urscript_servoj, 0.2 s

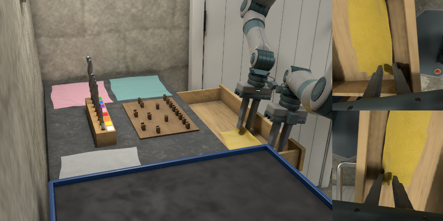R joints 25 39 -93 111 12 -70 -16, 309 -156 730, 20 5 -98, 95 25 20, 26. L joints 25 20 -101 107 10 -87 24, 257 42 729, 20 5 -98, -95 -24 -21, 26. Torso joints 917. Camera 656 1120 1378, -4 -91 -41, -100 4 -1
servoj([0.4296, 0.6732, -1.6187, 1.9460, 0.2101, -1.2196, -0.2762]) # right
rq_move(203) # right
servoj([0.4391, 0.3560, -1.7655, 1.8671, 0.1733, -1.5227, 0.4120]) # left
rq_move(203) # left
set_torso([0.917])

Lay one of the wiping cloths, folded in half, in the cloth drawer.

servoj([0.4519, 0.6950, -1.6075, 2.0346, 0.2361, -1.2892, -0.2776]) # right
servoj([0.4568, 0.3669, -1.7510, 1.9542, 0.1938, -1.5985, 0.4107]) # left
